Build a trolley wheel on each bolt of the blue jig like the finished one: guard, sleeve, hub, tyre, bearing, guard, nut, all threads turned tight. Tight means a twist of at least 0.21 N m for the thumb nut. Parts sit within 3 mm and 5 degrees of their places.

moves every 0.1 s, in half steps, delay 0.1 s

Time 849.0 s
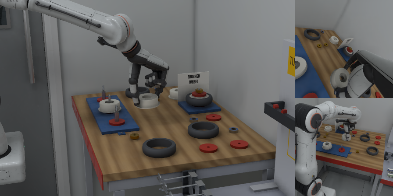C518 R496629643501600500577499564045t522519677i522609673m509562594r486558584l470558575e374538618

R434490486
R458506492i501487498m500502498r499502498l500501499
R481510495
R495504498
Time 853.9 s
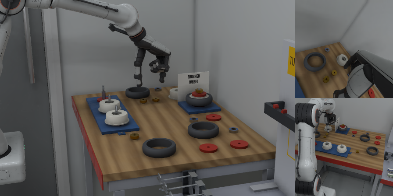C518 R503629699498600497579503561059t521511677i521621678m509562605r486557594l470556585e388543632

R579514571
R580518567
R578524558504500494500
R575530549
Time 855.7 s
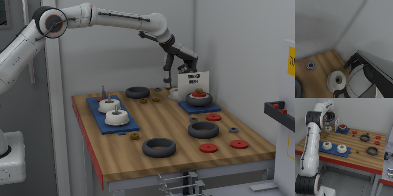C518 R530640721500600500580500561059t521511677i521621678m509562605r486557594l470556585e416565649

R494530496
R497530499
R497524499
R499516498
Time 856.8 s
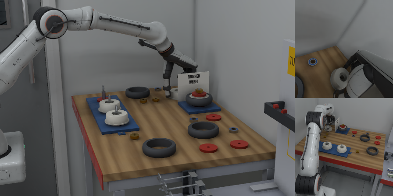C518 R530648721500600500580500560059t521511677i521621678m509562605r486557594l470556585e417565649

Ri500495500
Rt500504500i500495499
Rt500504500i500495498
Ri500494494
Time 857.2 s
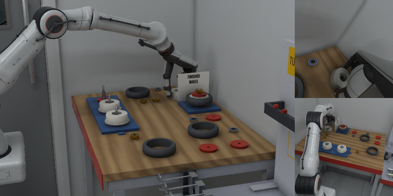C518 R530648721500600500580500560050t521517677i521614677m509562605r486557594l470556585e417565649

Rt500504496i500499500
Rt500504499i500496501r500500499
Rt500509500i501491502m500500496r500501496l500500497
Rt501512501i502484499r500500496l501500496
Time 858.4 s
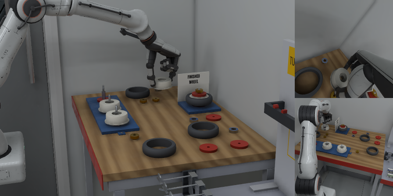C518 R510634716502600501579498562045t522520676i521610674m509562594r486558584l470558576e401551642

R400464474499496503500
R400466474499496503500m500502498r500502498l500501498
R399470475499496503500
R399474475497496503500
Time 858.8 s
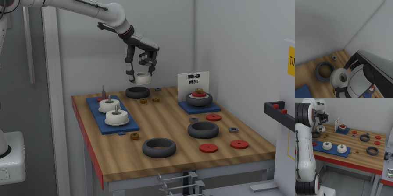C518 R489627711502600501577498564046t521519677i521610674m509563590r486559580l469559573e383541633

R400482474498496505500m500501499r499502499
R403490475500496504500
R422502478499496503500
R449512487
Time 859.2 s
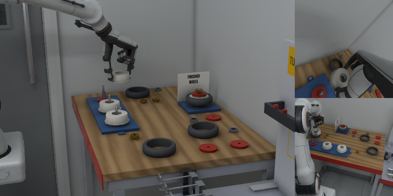C518 R468624706502600501575498566047t521519677i521610674m509564589r485561580l469559572e365537623

R476514495
R492508497
hold
hold
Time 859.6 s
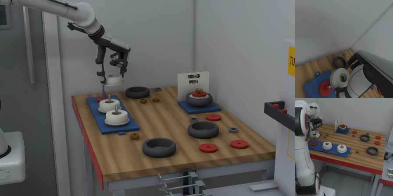C518 R463627705501600500575499566047t521519677i521610674m509564589r485561580l469559572e361537620

hold
R491498499495498504500
R480500498492500508500
R471500497489500509500
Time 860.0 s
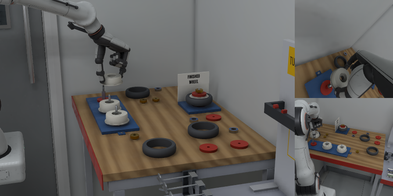C518 R462627705499600498574502567047t521519677i521610674m509564589r485561580l469559572e361537620

R464504497486500512500
R471516499487500510500
R480528500492500508500
R490530498495500504500
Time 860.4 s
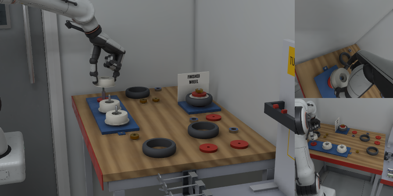C518 R455630704492599489574513566047t521519677i521610674m509564589r485561580l469559572e362537621

R497530497
R499522498
R499512498
R496502495t501516498i502487499
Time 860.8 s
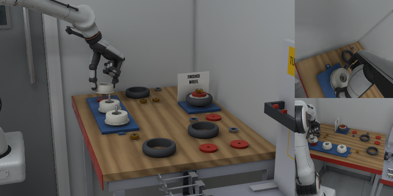C518 R455636704490599487574516565047t521519677i521610674m509564589r485561580l469559572e364537623

R492502492502500499500
R492502492508500492500
R493502494512500488500
R496502495509500490500
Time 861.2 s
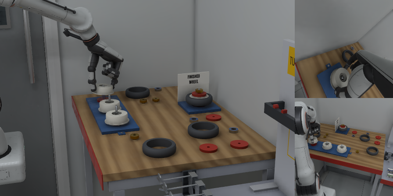C518 R454637703494599491574511566046t522520677i522611675m509564589r485561580l469559572e362537621

R499510498506500493500
R502522499
R501530497
R499524498
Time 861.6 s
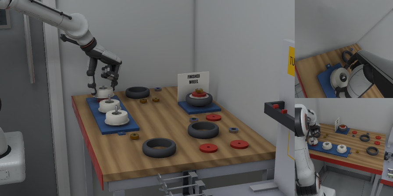C518 R454640703498600495575505566046t522520677i522611675m509564589r485561580l469559572e360537619

R499514498
R499504498
hold
hold
hold
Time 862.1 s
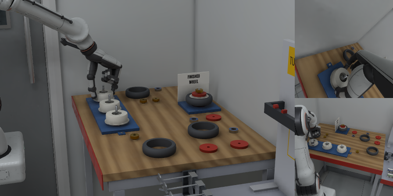C518 R454643703498600495575505566046t522520677i522611675m509564589r485561580l469559572e361537620

R499500498500502500500t500508499i500493499
R499496498t500501500i500499500
R501478497500502500500t500499500i500501502
R507454501t500499500i500502503
R527432508t500498500i500502503
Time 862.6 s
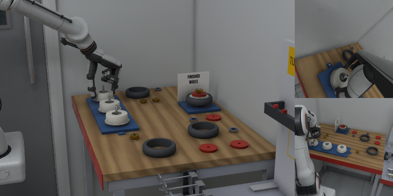C518 R454642703498600495576505565048t522519677i522613675m509564589r485561580l469559572e360537620

R553426517502500499500t500495500i500505501m500499503r500499502l500499502
R576446531504500498500t500490500i500509501m500498509r501496505l501497504
R588476546t500486500i500514500m500497511r501495507l502496506
R588506556504500498500t500484500i500516500m500498510r500498508l501498507
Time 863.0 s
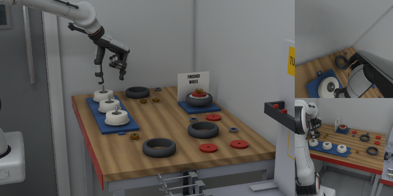C518 R464628708499600496576503565055t521514677i522618678m509563592r486560582l469558574e365537623

R583526565506500498500t500489500m500500507r500500506
R569540567m500501505r500500503l500500503
R555548564505500496500r500500503l501500502
R534544546r500500503l501500503
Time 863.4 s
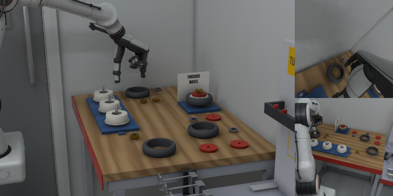C518 R482632721498600498576503565078t521499677i521634678m509562604r486557590l469556581e382542636

R515534526
R504518509r500500502
Rl500500501
hold
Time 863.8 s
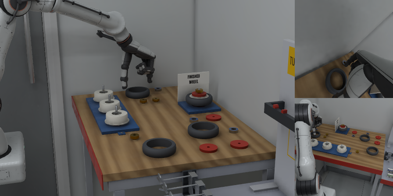C518 R487640729499600499576501565078t521498677i521634678m509562605r486557593l470556584e389545642

R497498499
R497500499
R497510497502500499500
R495520498
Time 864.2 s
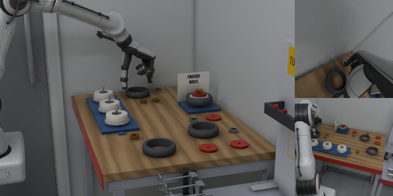C518 R487640729500600499576500565079t521498677i521634678m509562605r486557594l470556585e389545642

R497530497
R497534499
R497528499
R499516498
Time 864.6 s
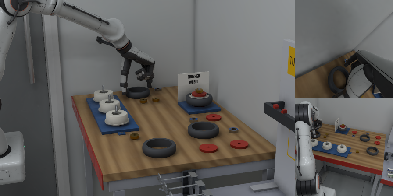C518 R487646729500600500576500565079t521498677i521634678m509562605r486557594l470556585e390546643

R498506496
hold
hold
hold
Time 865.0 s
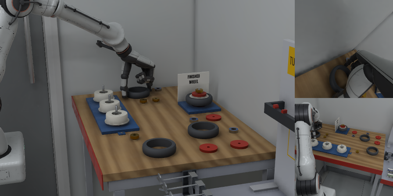C518 R487649729500600500576500565079t521498677i521634678m509562605r486557594l470556585e390546643

hold
Rt500503500i500497500
Rt500505500i500494500
hold
Rt500505500i500494500
Rt500504500i500494500
Rt500504500i500494500
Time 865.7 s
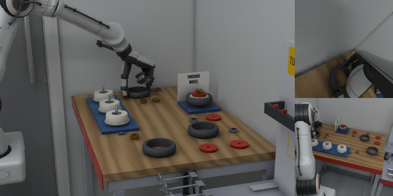C518 R487649729500600500576500565069t522504677i522627678m509562605r486557594l470556585e390546643

Rt500501500i500498500
Rt500507501i500492501m500500499r500500498l501500498
Rt500514500i500486500m500500495r500500496l501500496
Rt500519500i501482500r500500496
R499496498m500500495r500500496l501501496
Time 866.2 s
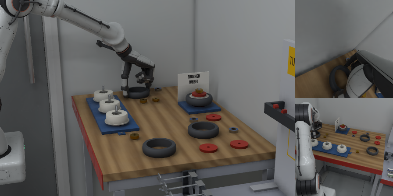C518 R487649729500600500576500565066t521506677i521624678m509562602r486557591l470556582e390546643

R499482498t501519500i502481500m500500496r500500496l501501496
R496462495m500500496r500500496
R488440486m500500496r500501496l500501497
R477426475m500500496r499501496l500501497
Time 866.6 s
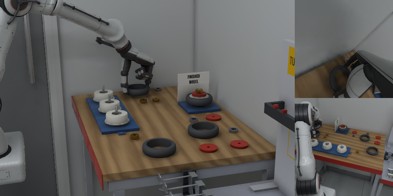C518 R486644728500600500576500565065t521506677i522624678m509562597r486557586l470557578e389546642

R462428460m500500496r499501496l500501497
R448438448m500500496r499501496l500501497
R441450440m500501496
R436460435499498503500r500502498l500501498
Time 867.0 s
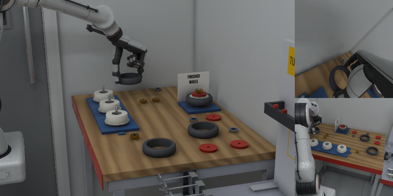C518 R477630719501600501576499565066t521506677i522624678m509562591r486558581l469558574e378540634

R438474435
R443488441499498503500
R459504459i500482500m500501499r499502499
R477514477
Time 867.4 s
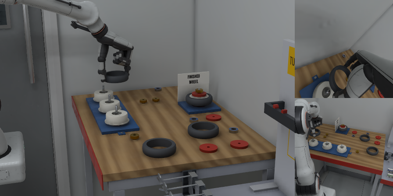C518 R465626707501600501575498566066t521506677i522624678m509563589r486560580l469559572e364537622

R491512489
hold
hold
hold
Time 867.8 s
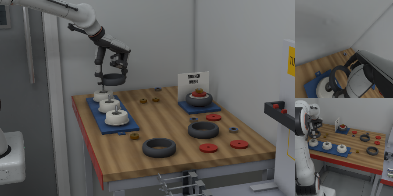C518 R463628705500600501575499566066t521506677i521624678m509564589r485561579l469559572e361537620

R482500494
R465502493
R453506491
R456516492498500501500
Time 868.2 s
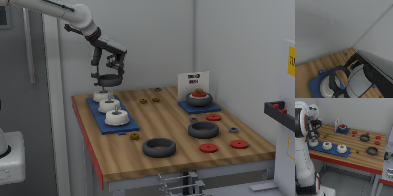C518 R458629704500600501575500566066t521506677i521624678m509564589r485561579l469559572e359537618

R474528494
R490538498
R499532498
R499520498
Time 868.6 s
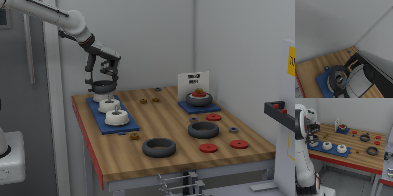C518 R453635703500600499575501566066t521506677i521624678m509564589r485561579l469559572e356537616

R501518497
R499524498
R499528498
R499524498
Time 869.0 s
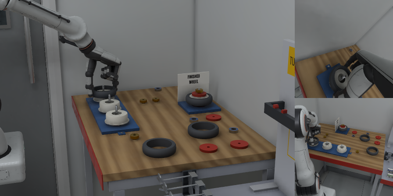C518 R454641703499600499575501566066t521506677i521624678m509564589r485561579l469559572e358537618

R499514498
hold
hold
hold
hold
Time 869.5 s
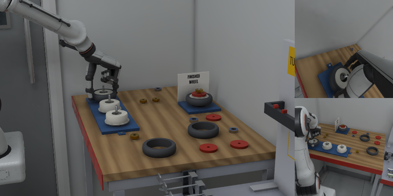C518 R454643703500600500575501566066t521506677i521624678m509564589r485561579l469559572e359537619

R500498500
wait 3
Rt501510500i501491500
R501496497500502500500t499500500i500499500
R501478497t500499500i500501500
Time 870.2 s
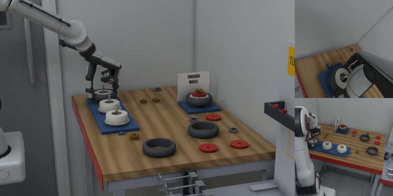C518 R454643703500600500575501566067t521506677i521624678m509564589r485561579l469559572e359537619

R506458493t500498500i500501500
R523436477t500498500i500502500
R541428459t500498500i500503500
R558440441t500495500i500507500m500498506r500498505l501498504
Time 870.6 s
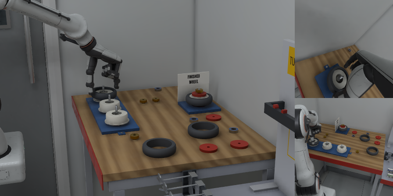C518 R456635701500600500575500566070t521504677i521626678m509564589r485561579l469559572e357537617

R569460430i500507500m500497510l500498504
R573478426m500498512r501496506l501497508
R577486425m500500509r500499507l501498506
R577494425m500501506l501500505
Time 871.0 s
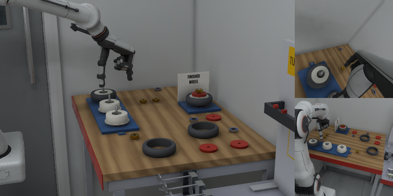C518 R470626688499600500575500566077t521499677i521633678m509561598r486558585l469557577e359537618

R577500425m500500504r500500506l501500502
R576504423r500500503l501500503
R577506425r500500503
R577510425r500500502
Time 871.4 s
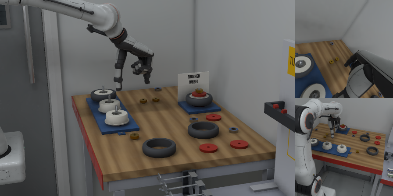C518 R487625672499600500575501566078t521499677i521634678m509562605r486557592l470556582e369537621

R575512425l500500501
R573514426
R573516426501500497500
R573518426
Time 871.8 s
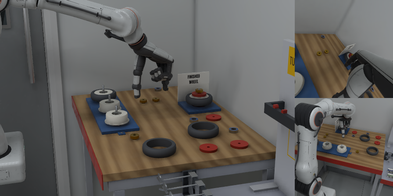C518 R504628655499600500575501566078t521499677i521634678m509561605r486557594l470556584e383540621

R573518426
R571518427
R573520426
R573522426
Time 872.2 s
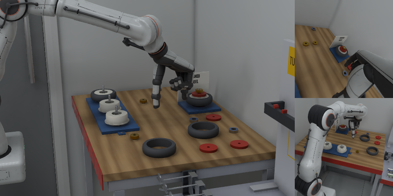C518 R520632640499600500575500566078t521499677i521634678m509561605r486557594l470556584e399546617

R572524429
R569522430
R563522437
R547516452
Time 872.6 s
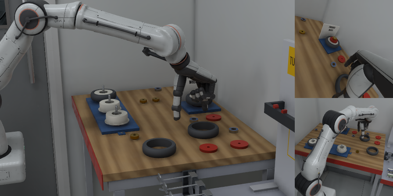C518 R537637624499600500575500566078t521499677i521634678m509561605r486557594l470556584e415557611

R531510470
R514502486
hold
hold
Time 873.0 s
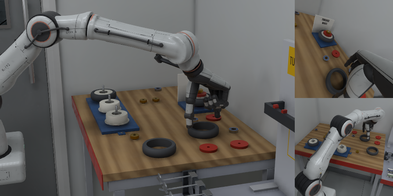C518 R545640616499600500575500566078t521499677i521634678m509561605r486557594l470556584e423564608

hold
hold
hold
R498496501
R497496503
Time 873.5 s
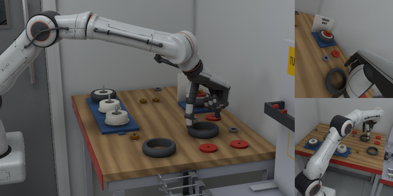C518 R545640616500600500575500566078t521499677i521634678m509561605r486557594l470556584e422564608

hold
R498498501
hold
hold
R496508500
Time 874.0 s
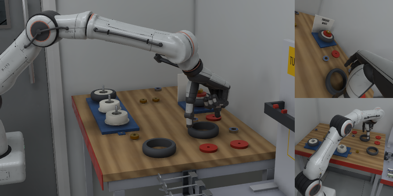C518 R545640617500600500575500566078t521499677i521634678m509561605r486557594l470556584e422564608

R494520500
R494532500
R496534502
R498528501
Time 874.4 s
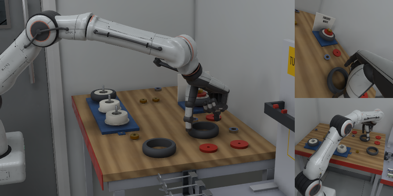C518 R544644617500600500575500566078t521499677i521634678m509561605r486557594l470556584e422564608

R498516501
R497506499
hold
hold
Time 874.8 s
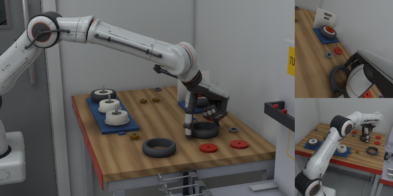C518 R544649617500600500575500566078t521499677i521634678m509561605r486557594l470556584e423564608

R498498501
Rt500503500i500498500
Rt500505500i500496500
hold
Rt500505500i500496500
Rt500504500i500496500
Rt500504500i500496500
Rt500499500i500496500
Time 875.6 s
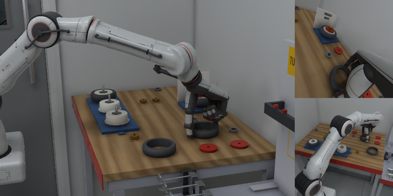C518 R544649617500600500575500566068t522505677i521627678m509561605r486557594l470556584e423564608

Rt500506500i500495500m500500499r500500499l501500499
Rt500513501i501489501m500500496r500500496l501500496
Rt500520500i501484500m500500495
R496494502t501518500m500500495r500500496l501501496
R493482503t501518500i501482500m500500495r500500496l501501496
R481464506m500500496r500500496
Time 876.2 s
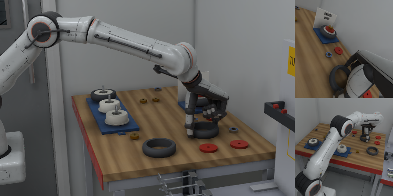C518 R544649617500600500575500566065t521508677i521626678m509562600r486557590l470556580e423564608

R455450512m500500496r500501496l500501497
R430444518500502500500m500500496r500501496l500501497
R412448523m500500496r500501496l500501497
R409454525m500500496r499501496l500501497
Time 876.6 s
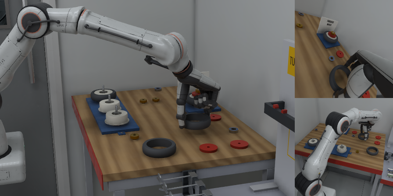C518 R535640619500600500576499565065t521508677i521626678m509562595r486558585l470557576e413556610

R407460526m500501497
R405462527499500503500
R403466527m500502498r500502498l500501499
R403468527500502504500
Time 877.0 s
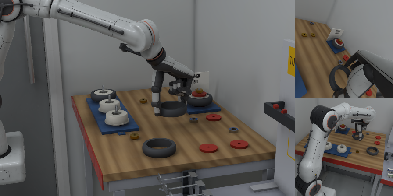C518 R515631625501600500576499565066t521508677i521626678m509563590r486558581l469558573e393544614

R403474527
R402478525r499502499
R405486527501500502500
R412494523
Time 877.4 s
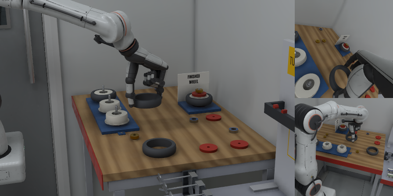C518 R494626630501600500577500564066t521508677i521626678m509564589r486560580l469559573e372538617

R440506516
R467514509
R486512504
R496504500
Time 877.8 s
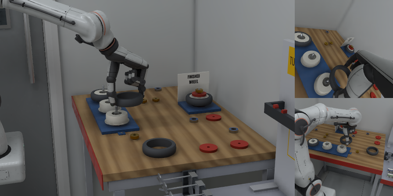C518 R481627634501600500577499564066t521508677i521626678m509564589r485561579l469560572e359537619

hold
hold
hold
hold
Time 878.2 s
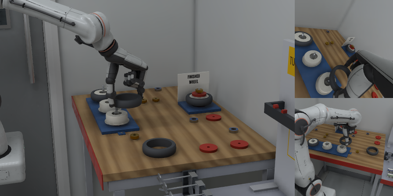C518 R480628634500600500577500564066t521508677i521626678m509564589r485561579l469560572e359537619

R499500498
hold
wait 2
R481498506
R464500513501500502500
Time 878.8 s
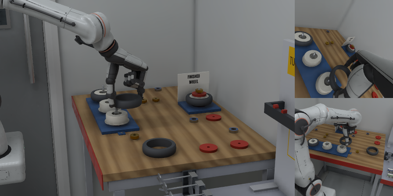C518 R480628634500600500577500564066t521508677i521626678m509564589r485561579l469560572e359537619

R455506517
R459516515499500503500
R473530509
R491538504
